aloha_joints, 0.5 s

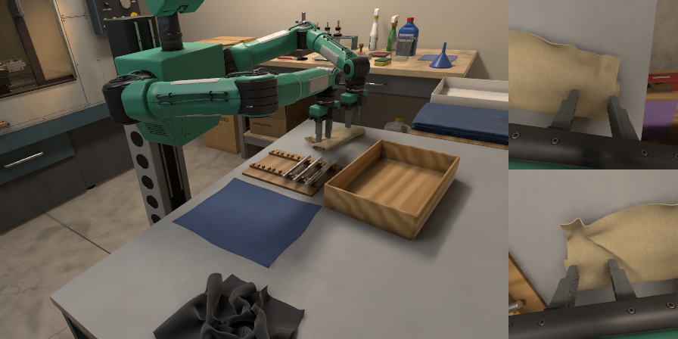R joints 95 -8 -97 77 -84 84 -75, 524 186 40, 0 -1 -100, 35 94 -1, 40. L joints 110 56 -118 102 99 -77 21, 584 349 41, 0 -1 -100, 35 94 0, 40. Torso joints 498. Base. Camera 858 -877 514, -45 76 -48, 88 48 -6
[1.924, 0.984, -2.056, 1.773, 1.723, -1.343, 0.370, 0.36, 1.656, -0.132, -1.690, 1.348, -1.462, 1.472, -1.315, 0.37, 0.498, 0.000, 0.000, 0.000]

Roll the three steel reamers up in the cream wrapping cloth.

[1.899, 0.981, -2.059, 1.770, 1.708, -1.321, 0.372, 0.36, 1.639, -0.134, -1.703, 1.343, -1.476, 1.457, -1.316, 0.37, 0.497, 0.000, 0.000, 0.000]
